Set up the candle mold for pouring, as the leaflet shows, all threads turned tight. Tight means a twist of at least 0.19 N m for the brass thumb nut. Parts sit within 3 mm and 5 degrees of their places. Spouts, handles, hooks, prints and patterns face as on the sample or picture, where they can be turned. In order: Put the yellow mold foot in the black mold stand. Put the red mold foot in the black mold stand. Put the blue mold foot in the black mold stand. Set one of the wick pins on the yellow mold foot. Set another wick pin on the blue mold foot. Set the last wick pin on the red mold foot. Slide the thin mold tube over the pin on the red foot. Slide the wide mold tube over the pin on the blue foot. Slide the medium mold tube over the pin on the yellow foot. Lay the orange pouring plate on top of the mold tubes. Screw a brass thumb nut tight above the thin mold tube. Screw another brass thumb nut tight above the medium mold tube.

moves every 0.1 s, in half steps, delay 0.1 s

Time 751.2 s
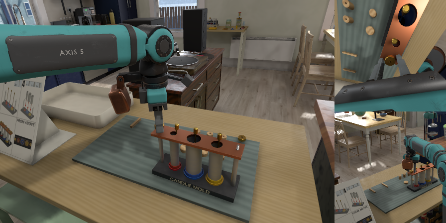C528 R489582378500600500518500402035

R496496499500462500500
hold
R498498499500496500481
hold
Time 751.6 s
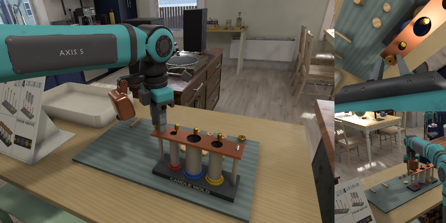C528 R489582378500600500547500412035

hold
hold
R498498499500504500500
R498498499500526500500
R498498499500554500500
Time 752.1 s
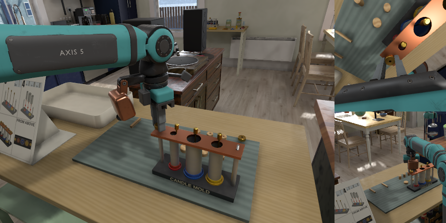C528 R489582378500600500547500411024

R498498499500592500500
R499498497500620500500
R499498498500640500500
R498498498500648500500
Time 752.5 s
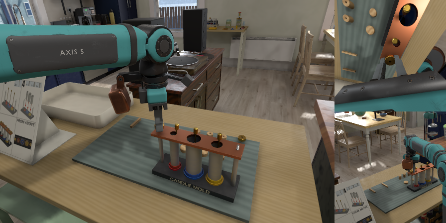C528 R489582378500600500501500400024

R498498498502652500500
R499498496502654499500
R498498496502654499500
R497498497502654499500
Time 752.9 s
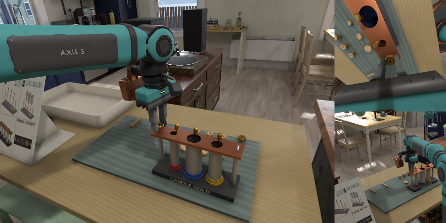C528 R489582378500600500427500431024

R498498496501652498500
R497496496501652498500
R497496495500652498500
R498496496500654498500
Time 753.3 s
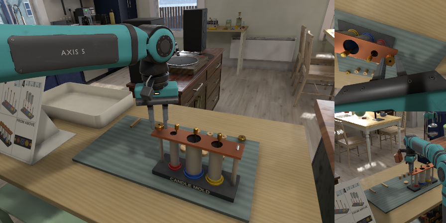C528 R489582378500600500400500507024

R497496496500654498500
R497496497499654498500
R497496495501654497500
R496496496501652499500
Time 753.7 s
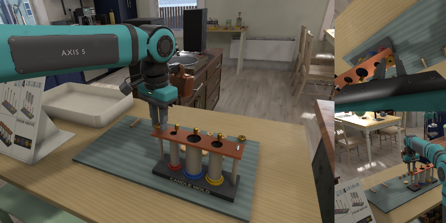C528 R489582378500600500438500578024

R495496497501652498500
R495496496500652500500
R496496497500654500500
R496496498500654500500
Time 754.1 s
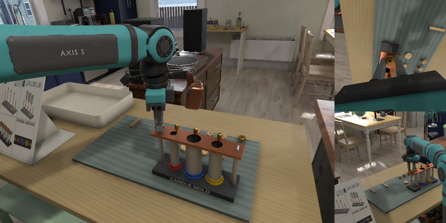C528 R489582378500600500515500599024

R495496497500654500500
R495496498500652500500
R496496498500652500500
R496496499500652500500
